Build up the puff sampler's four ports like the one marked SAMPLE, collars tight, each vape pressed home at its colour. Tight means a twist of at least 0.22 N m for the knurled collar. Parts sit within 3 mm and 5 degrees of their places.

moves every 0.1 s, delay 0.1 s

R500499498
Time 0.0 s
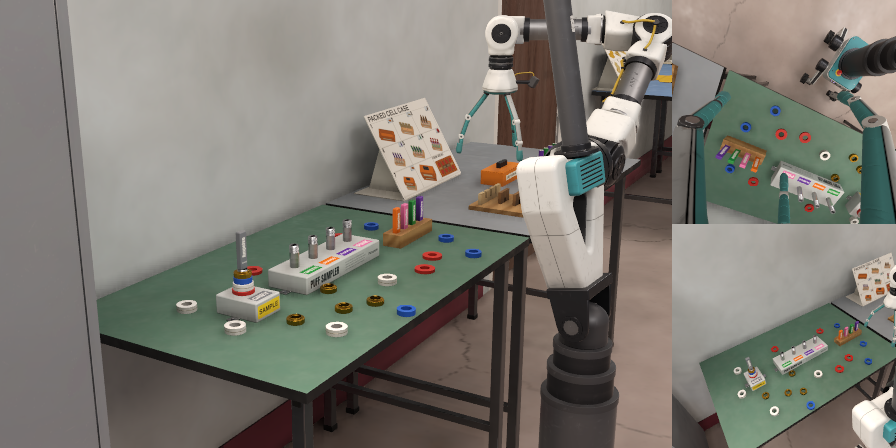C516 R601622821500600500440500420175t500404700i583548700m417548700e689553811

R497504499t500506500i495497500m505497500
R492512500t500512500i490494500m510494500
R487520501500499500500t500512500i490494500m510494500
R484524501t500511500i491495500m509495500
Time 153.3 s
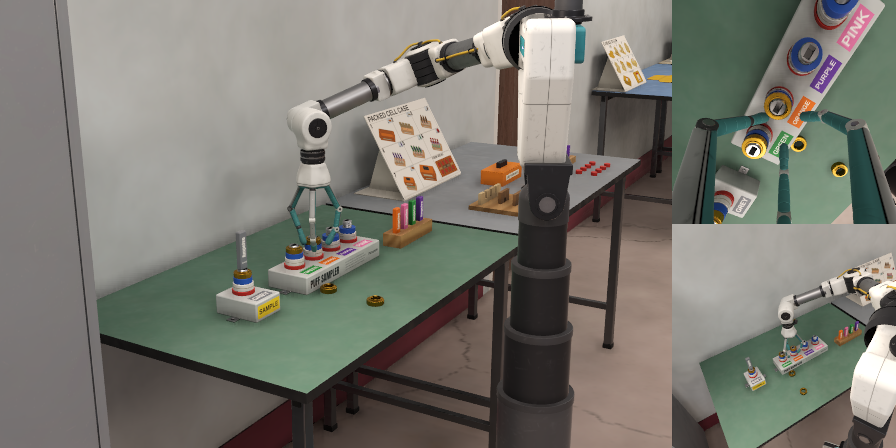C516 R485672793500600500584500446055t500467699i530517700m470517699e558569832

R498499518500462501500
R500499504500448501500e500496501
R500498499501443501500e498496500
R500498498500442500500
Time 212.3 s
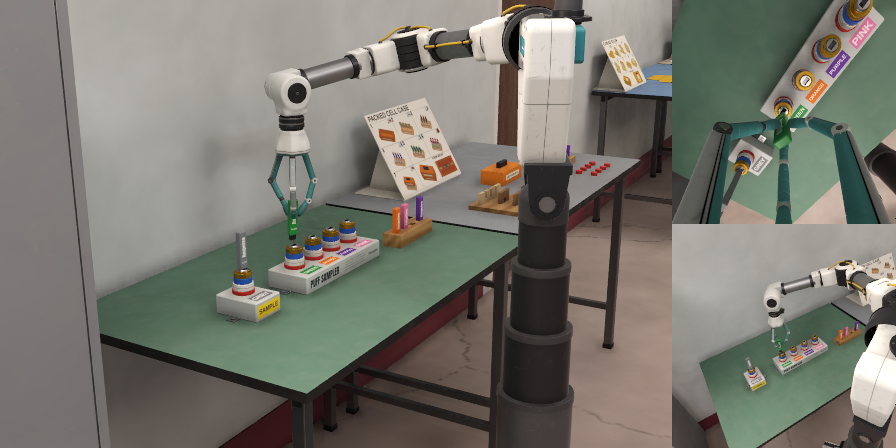C516 R473650782500600500589500454014t500488698i511506699m487507699e548559828

R500500501499487498500
R500500502499484498500
R500501502498483498500
R500501502498483498500
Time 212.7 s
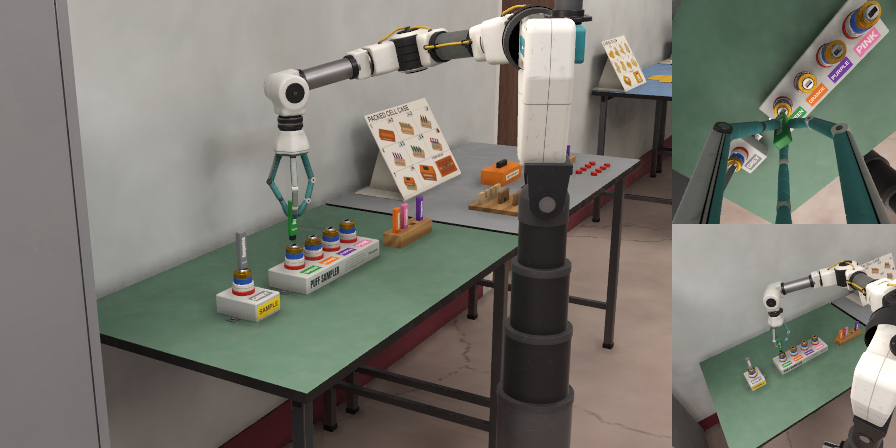C516 R473650783501600499594498465014t500488698i511506699m487507699e548560827

R501501501498487498500
R501503500499492499500
R501504499
R501505499
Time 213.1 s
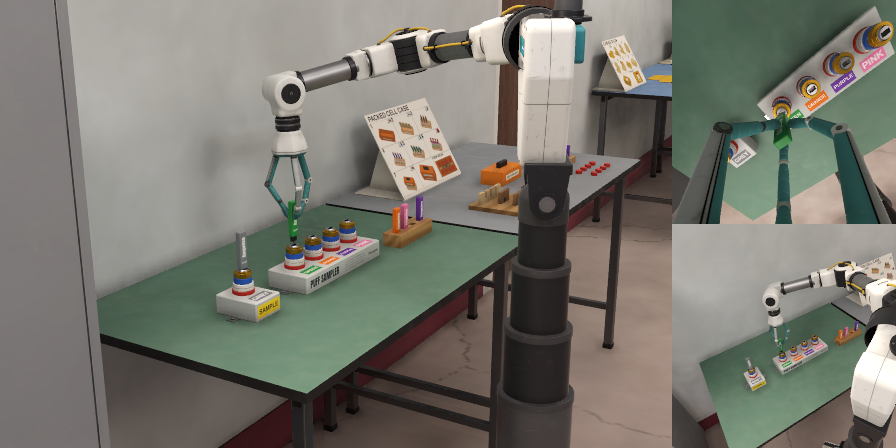C516 R473651783504600497598495480014t500488698i511506699m487507699e547560827

R501506499t499503499i495498498m509495496
R501507499
R501508499
R501509499
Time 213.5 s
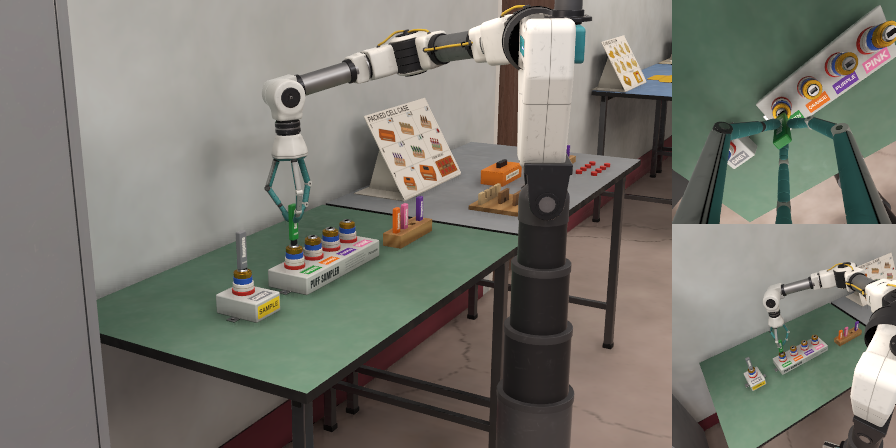C516 R473654783504600497598495482013t500487698i511506699m487507698e547561827

R501508499
hold
hold
hold
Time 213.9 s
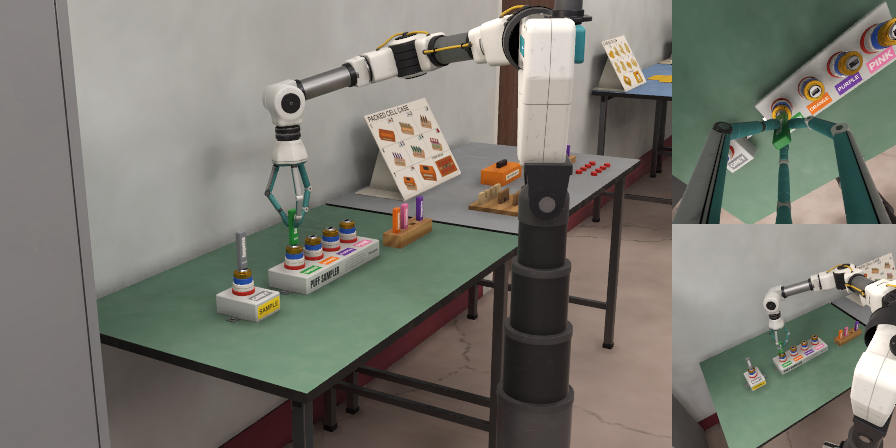C516 R473656783504600497598495481013t500487698i511506698m488507698e547563826

R501505499t499510497i488494496m514491495
R501510499t499518493i478488490m524486489
R501512499t499521491i474486487m528483486
R501513499t499520492i475486488m527482486
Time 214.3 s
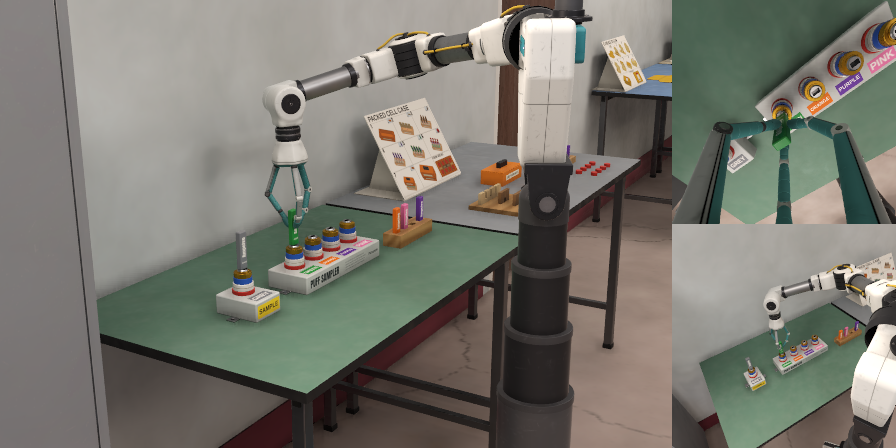C516 R473657783504600497598496481011t500489698i509506698m489507698e547563826

R501512499t499519493
R502510498t500519493i475485488m526483488
R502503498
R502497498
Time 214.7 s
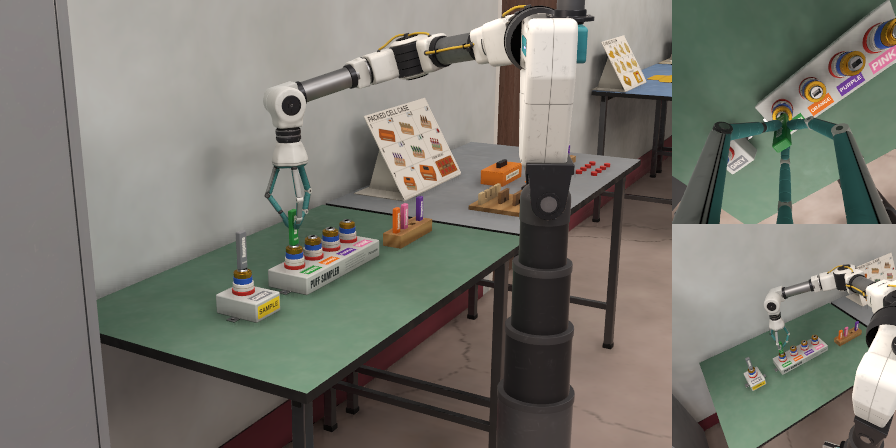C516 R473658784503600497598496481009t500490697i509506697m490508697e547564826

R502495498
hold
hold
Rt500518493i478487490m523485489
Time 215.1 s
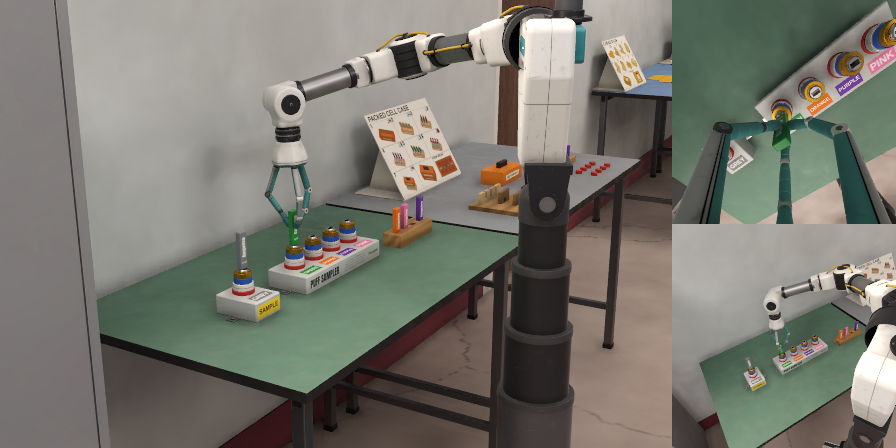C516 R473657784504600497598495481009t500489697i509505697m490508698e547563826

Rt500521492i475486488m526483487
hold
hold
R501496498
R501495498
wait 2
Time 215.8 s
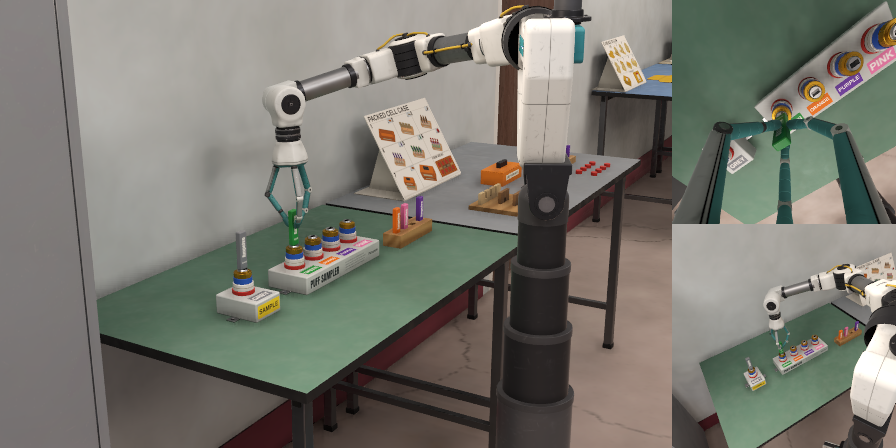C516 R473657784504600497598495481009t500489697i509505697m490508698e547563826

R501497498t500511496i487492494m514491494
R501498498t500500499i499500500m501500500
Rt500499500i501500500m499500500
Rt500499500i501501500m499501500
R501499499t500499500i501501499m498501499
Rt500498500i501501500m498501500
